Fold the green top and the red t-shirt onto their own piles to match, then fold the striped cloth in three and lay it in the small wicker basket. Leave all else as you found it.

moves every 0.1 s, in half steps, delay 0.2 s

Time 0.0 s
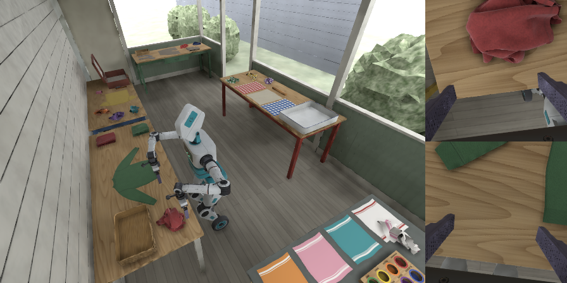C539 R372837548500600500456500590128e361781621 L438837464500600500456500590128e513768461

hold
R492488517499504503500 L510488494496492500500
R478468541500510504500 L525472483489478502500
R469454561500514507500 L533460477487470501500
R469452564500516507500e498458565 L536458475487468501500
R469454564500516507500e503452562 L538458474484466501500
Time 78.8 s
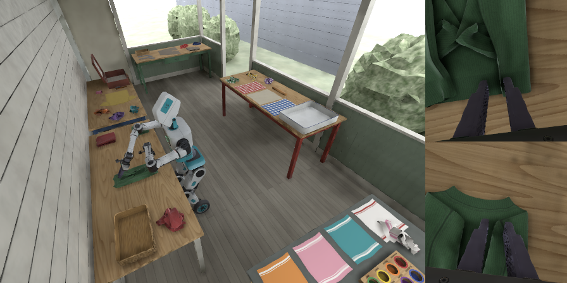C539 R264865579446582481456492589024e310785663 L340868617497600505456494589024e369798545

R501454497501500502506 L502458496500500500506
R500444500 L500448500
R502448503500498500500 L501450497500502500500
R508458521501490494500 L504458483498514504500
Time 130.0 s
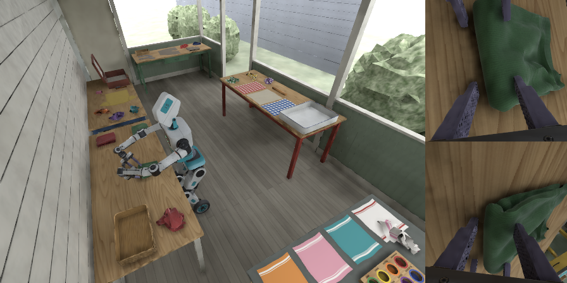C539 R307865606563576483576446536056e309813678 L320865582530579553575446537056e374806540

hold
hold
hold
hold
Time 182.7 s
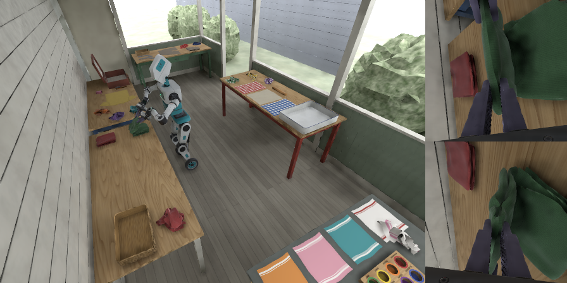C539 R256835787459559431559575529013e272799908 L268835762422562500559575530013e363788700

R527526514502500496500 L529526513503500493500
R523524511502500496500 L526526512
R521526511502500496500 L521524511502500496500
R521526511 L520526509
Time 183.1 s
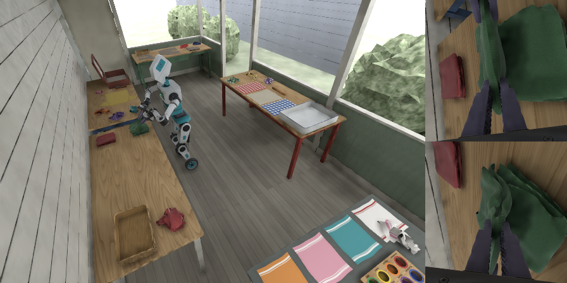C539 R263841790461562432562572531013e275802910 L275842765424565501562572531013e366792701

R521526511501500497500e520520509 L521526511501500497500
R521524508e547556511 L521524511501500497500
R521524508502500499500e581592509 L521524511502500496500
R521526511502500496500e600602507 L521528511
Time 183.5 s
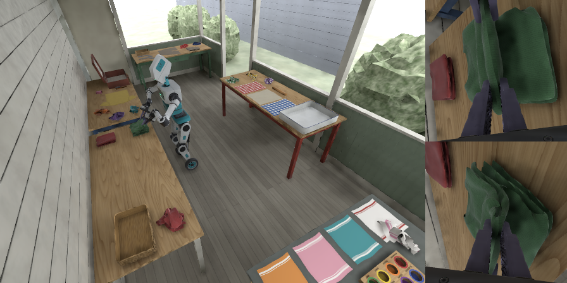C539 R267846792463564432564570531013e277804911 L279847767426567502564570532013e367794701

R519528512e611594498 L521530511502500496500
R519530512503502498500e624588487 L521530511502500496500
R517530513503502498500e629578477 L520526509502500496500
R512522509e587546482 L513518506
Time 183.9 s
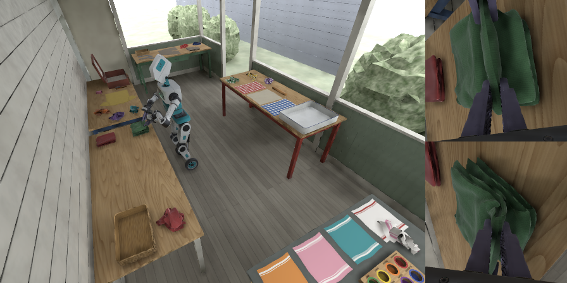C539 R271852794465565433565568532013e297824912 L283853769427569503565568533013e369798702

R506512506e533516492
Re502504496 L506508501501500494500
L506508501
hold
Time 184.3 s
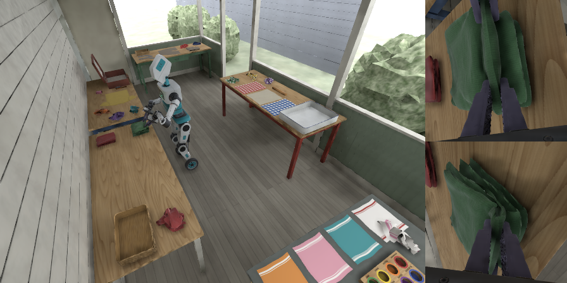C539 R273855795464565433565569532014e315834909 L285855770427568503565568533014e370799702

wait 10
R504506502504500495500 L506506501
R504502502503500493510 L506504501503500493510
R504500502503500493500 L503500501
R503500501504500495508 L503500501501500494508
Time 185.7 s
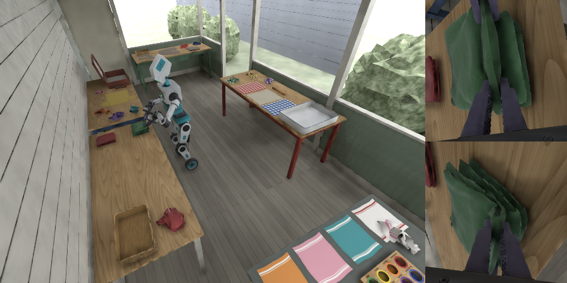C539 R273854795465566434566568532014e315835909 L285854770428569503566568533013e370799702

R501498502504500495500 L503498501501500494500
R501496502502500496515 L503496501501500494515
R500492500501500497500 L500494500502500496500
R500494500502500496500 L502492499502500496500
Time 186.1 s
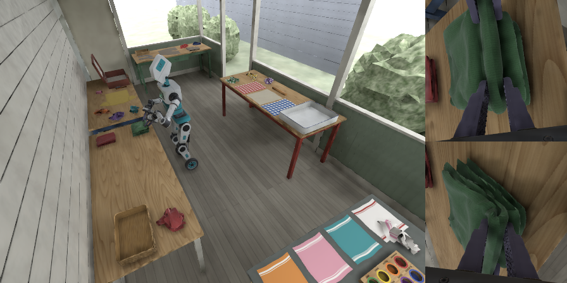C539 R273854796466568435568566533024e314835908 L286854770429571504568566533024e369798702

R500494507502500496500 L507494493
R501496516 L513496490501500497500
R501498521502500496500 L516498488502500496500
R501498521502500496500 L516498488502500496500e516482488
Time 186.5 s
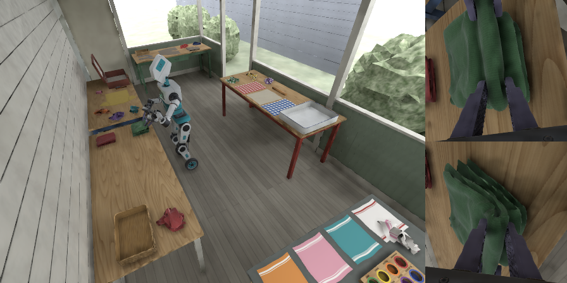C539 R273852797468569435569564534029e312834907 L287853769431572505569564534028e369797701

R500498519501500497500 L516498488502500496500
R501498521501500497500 L516498488
R499498522502500496500 L518498487501500497500
R498498520502500496500 L516498488502500496500
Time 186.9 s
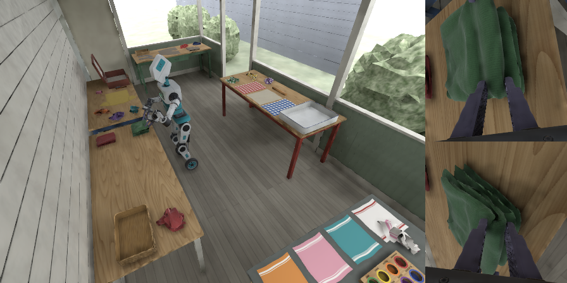C539 R273852801470571436571562535029e311832912 L290852767433574506571561535028e373793699

R500498519502500496500 L516498488502500496500
R498494520502500496507 L515494486501500494507
R494474518504500488500 L510474482504500488500
R488450512509500480512 L505450478509500480512
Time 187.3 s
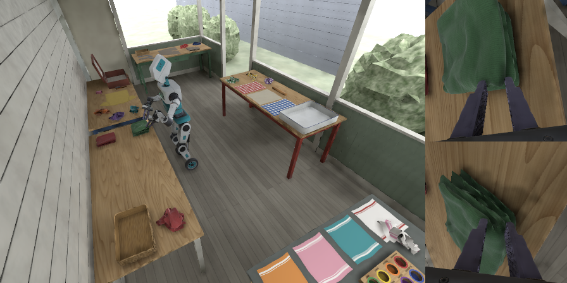C539 R273851806472573437572559536029e310828917 L294851763435576507573559536028e378790696

R486440508512500478500 L504440476511500477500
R488440507512498478509e427486446 L504440476511498477514
R487450498516488488500 L497450476508496479500
R486460485520476497508 L492460475506494480503
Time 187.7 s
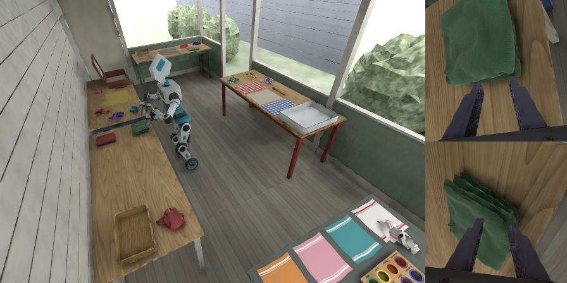C539 R271841808482580442579546539049e299826912 L295841759446583512580546539043e380781694

R486466478519470500500e423456439 L489466474506492480500
R487466480520470502508e425444450 L489466474506490480504
R487466482520470502500e430438451 L489466474505490481500
R484464482520470502509e439436451 L489466474505490481503
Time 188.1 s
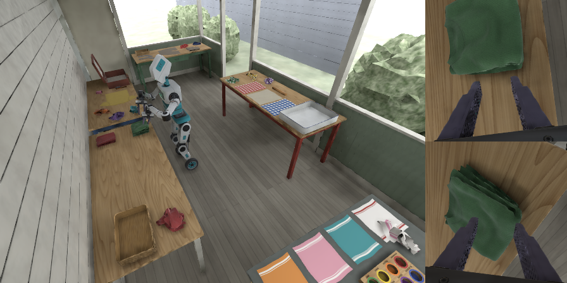C539 R268831805495588454570536561065e279816896 L293831753460591514583529547050e376772694

R483464480520472502500e446434451 L489464474505492481500
R486464481518472503508e454432451 L489466474505492481503
R484464482517470501500e461432451 L489466474505490481500
R482464483519470500508e467430450 L489464474505490481504
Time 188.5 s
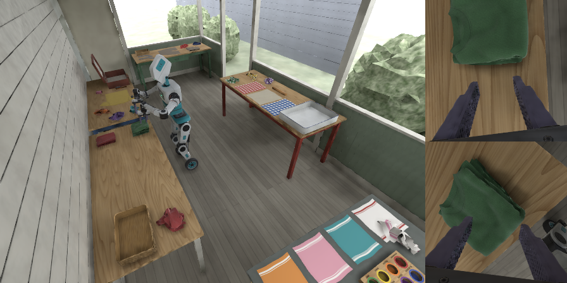C539 R265823801503595468554526580082e267802885 L290823747473595515583515553056e370767695

R484464482520470502500e472430447 L489464474505492481500
R485466483518474503500e480434451 L490466476503492482500
R491478489510484501500e489460471 L493480485503494489500
hold
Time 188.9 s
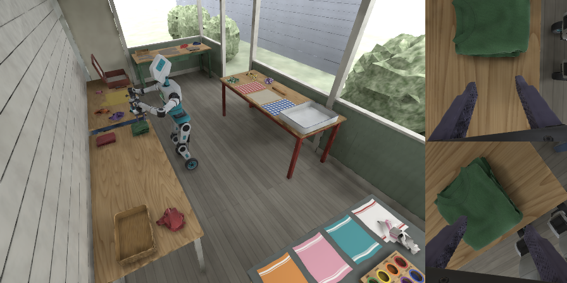C539 R261816797507598483535513593090e260786874 L288816742486598517581501559060e364763697

L500500500
hold
hold
B500500503
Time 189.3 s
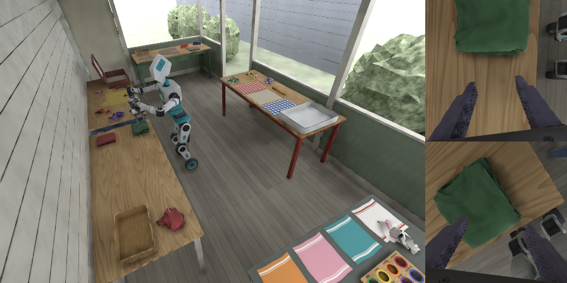C539 R261815797508598484533512594090e260785873 L288815741487598518580500560060e363762698

B500500510
B500500517
B500500524
R499500498 L502500499 B500500530
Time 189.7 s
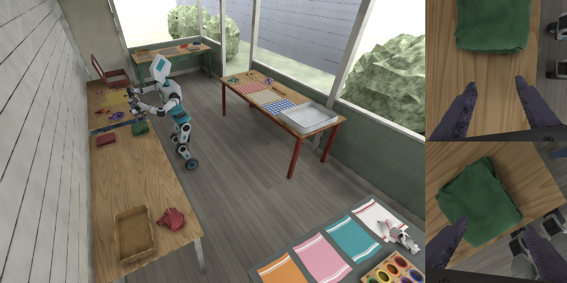C539 R261815795508598484531512594090e260785872 L289815740487598517579500561060e365762698

L502500499 B500500537
B500500543
R502500499 B500500549
L502500499 B500500554
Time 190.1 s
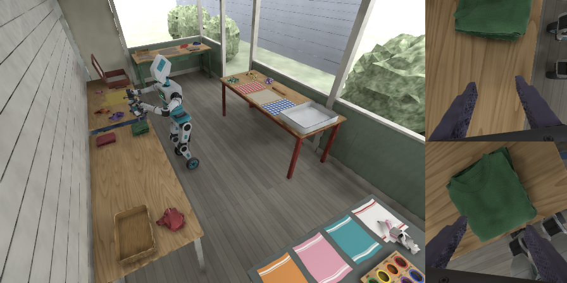C539 R265815783510598485522512597090e256785861 L299815731485598516573500569060e377762697

B500500559
B500500564
B500500569
B500500572
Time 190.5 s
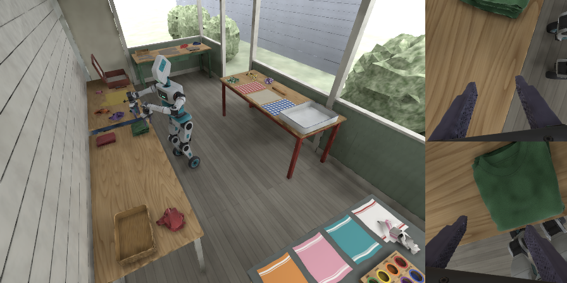C539 R274815765512598487505512599090e252785841 L316815720483598513560500580060e398762699

R502500499 B500500575
B500500578
L502500499 B500500581
B500500583
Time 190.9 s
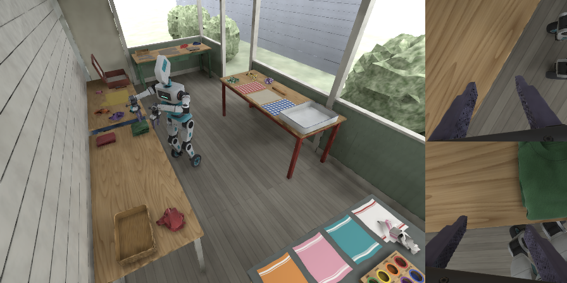C539 R294815742515598491480512597090e254785807 L346815708480598508538500593060e433762710

B500500584
B500500584
B500500584
B500500583
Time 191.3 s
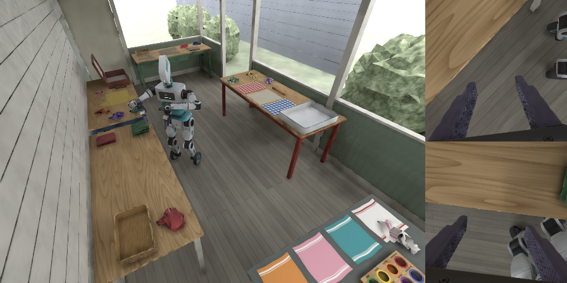C539 R315815726517598494459512590090e260785784 L373815705479598504517500599060e454762723

B500500582
B500500581
B500500579
B500500575
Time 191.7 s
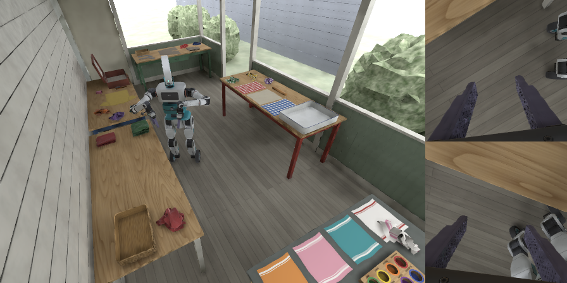C539 R346815713518598499435512575090e280785750 L408815709478598498488500599060e483762753

B500500571
B500500568
B500500564
B500500559
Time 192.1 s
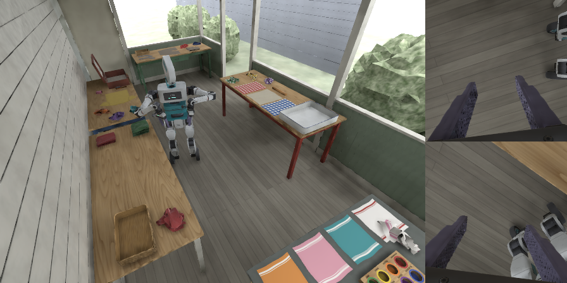C539 R369815709517598503422512561090e294785735 L431815718479598493469500595060e494762772

L497500499 B500500554
B500500548
R499500498 B500500542
B500500536
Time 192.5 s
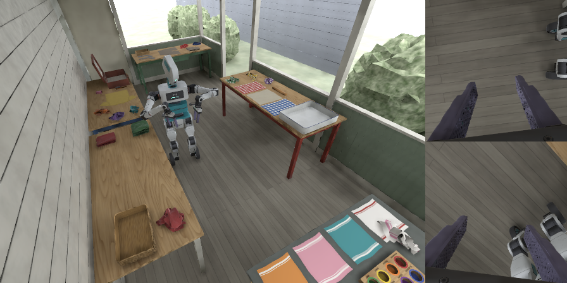C539 R390815710517598506412512546090e312785722 L449815729481598490453500588060e502762795

B500500529
B500500523
R497500499 B500500516
L499500498 B500500509
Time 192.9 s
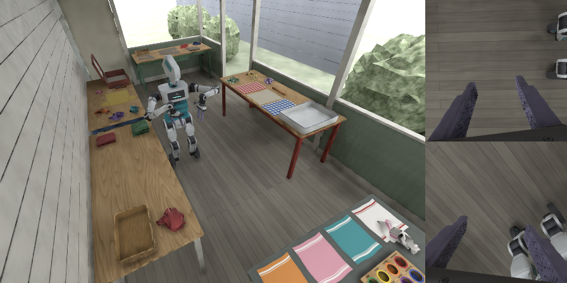C539 R403815712516598507408512537090e326785715 L459815738482598488444500583060e505762811

B501500503
B505500500
R500500500 B510500499
B517500500
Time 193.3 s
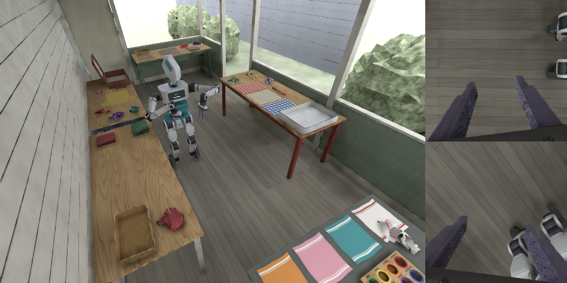C539 R404815713516598507407512535090e328785714 L461815738482598488442500582060e506762813

B524500500
B530500500
B536500500
B541500500
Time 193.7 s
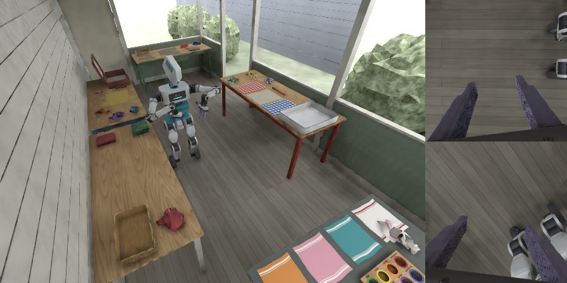C539 R408815705516598507407513535090e331785708 L464815731482598488442500582060e509762807

B546500500
B550500500
B555500500
B559500499
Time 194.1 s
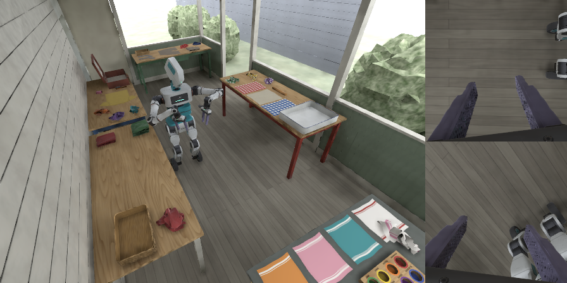C539 R416815689516598507407513535090e339785692 L473815714482598488442500582060e517762791

B563500499
B566500500
B568500500
B570500500
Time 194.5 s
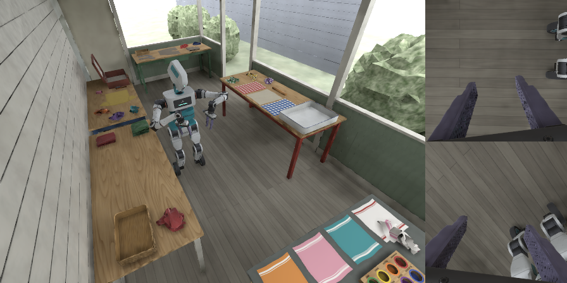C539 R430815662516598507407513535090e354785663 L486815687482598488442500582060e531762762

B572500499
B573500499
B573500500
B573500500
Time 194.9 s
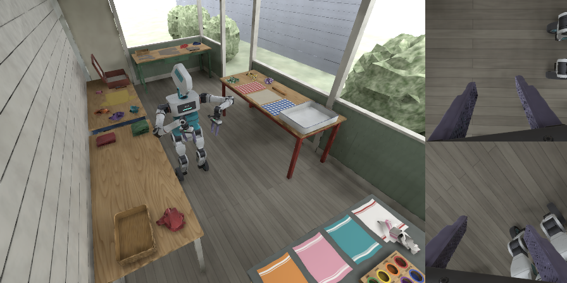C539 R442815637516598507407512535090e364785642 L498815663482598488443500582060e542762741

B572500500
B571500499
B569500499
B566500500
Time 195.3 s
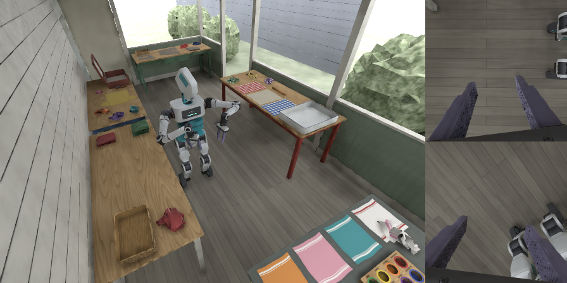C539 R456815609516598508407512535090e378785614 L513815634482598488443500582060e556762712

B563500500
B560500500
B557500500
B552500500
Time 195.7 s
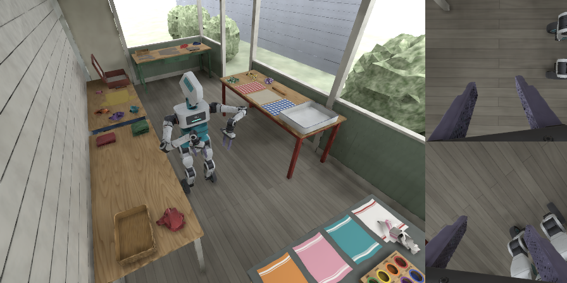C539 R470815580516598508407512536090e394785582 L527815606482598488443500582060e572762680

B547500499
B542500499
B537500500
B531500500
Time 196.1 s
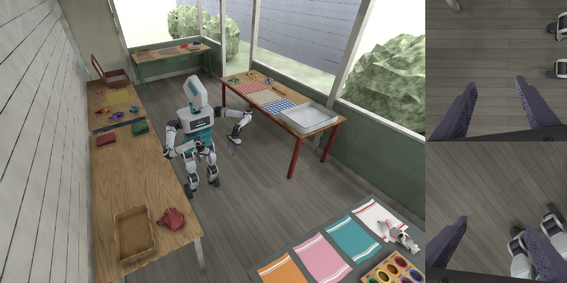C539 R479815563516598508407512536090e401785567 L535815589482598488443500582060e580762665

B525500500
B519500500
B513500500
B506500500
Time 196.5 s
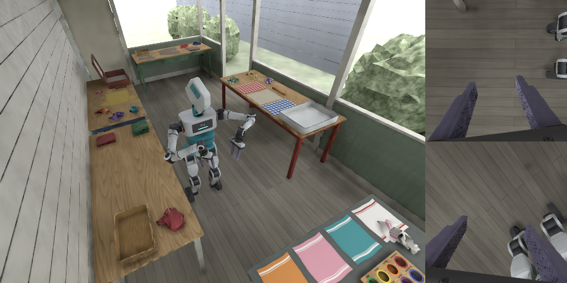C539 R485815552516598508407512536090e408785555 L541815577482598488443500582060e586762652

B502500498
B502500493
B504500487
B506500480
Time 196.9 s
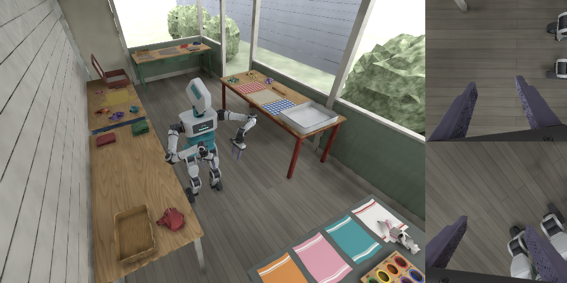C539 R485815550516598507408512536090e409785552 L542815575482598488443500582060e588762649

R499500498 L499502498 B507500473
R497500499 L497500499 B509499466
B511499460
B513499454
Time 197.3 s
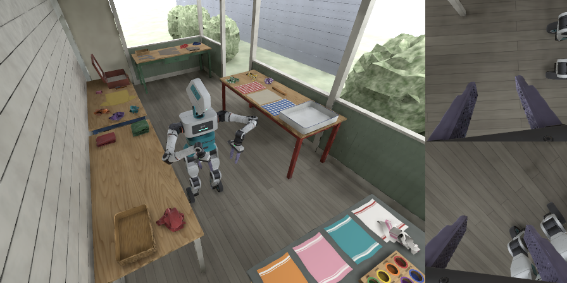C539 R477815545517598506411512544090e401785553 L535815565481598489450500587060e587762635

B514500448
B516500443
L499500498 B517499439
B518499434
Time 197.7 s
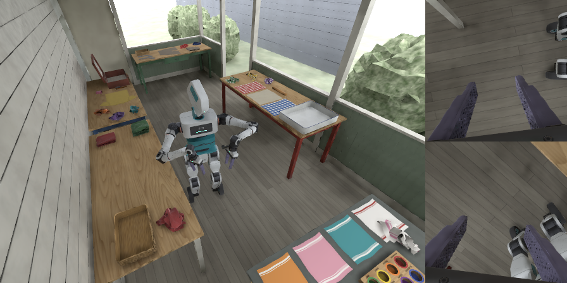C539 R460815538517598503419513557090e386785558 L521815549480598492464500593060e583762610

R497500499 B519499430
L498500501499502498500 B520498426
B521498423
L498500501500500500500 B522498421
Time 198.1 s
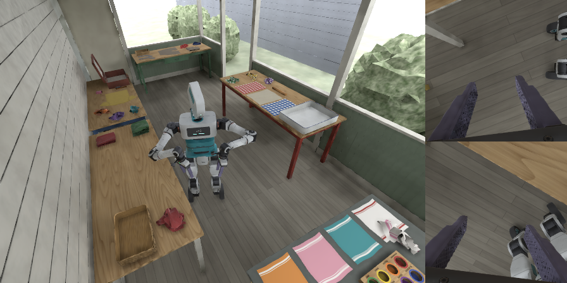C539 R439815532518598500430513571090e373785564 L501815532479598496482500598060e575762585

L500500500 B522499419
B522499417
B523498416
B523498416
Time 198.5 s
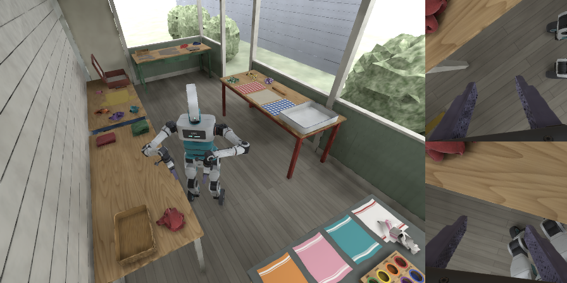C539 R411815532517598496449513585090e354785578 L471815517479598502506500600060e556762551

B523498416
B523498416
B523498418
B522499420
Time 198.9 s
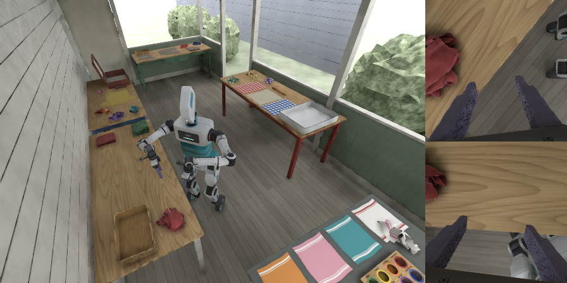C539 R378815540515598491476513596090e336785604 L431815508480598508535500594060e518762513

B521499422
B520498424
B520498428
B519499432
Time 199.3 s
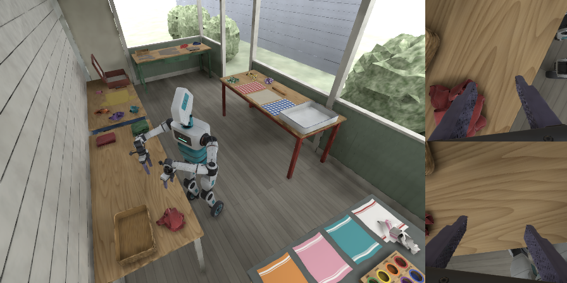C539 R354815553513598488499513599090e328785625 L398815510483598512556500583060e483762495

B517499436
B516499441
B515499446
B513500452
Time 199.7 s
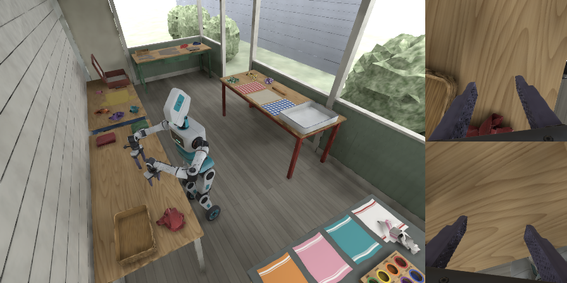C539 R338815567511598486517513598090e325785640 L374815516485598515570500572060e459762487

R502500499 L502500499 B511500458
B510500463
R502500499 B508500469
B507500476
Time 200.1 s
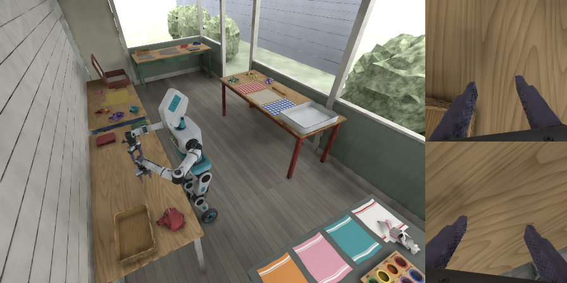C539 R328815580508598484530513594090e325785655 L356815525487598517579500561060e435762483

L502500499 B505500483
R501500497 B503500490
L502500499
hold
